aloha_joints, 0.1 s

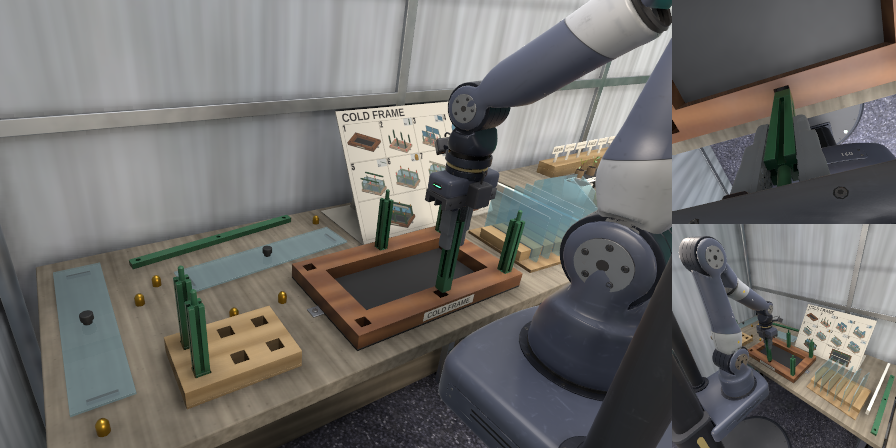R joints -8 5 125 0 50 9, 297 33 144, 0 -1 -100, -1 -100 1, 19. Torso joints 535. Base. Camera -154 569 504, 74 -49 -46, -53 -85 6
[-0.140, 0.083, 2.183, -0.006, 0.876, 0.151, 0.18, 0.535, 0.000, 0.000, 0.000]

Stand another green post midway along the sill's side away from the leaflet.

[-0.140, 0.090, 2.182, -0.006, 0.869, 0.151, 0.00, 0.535, 0.000, 0.000, 0.000]
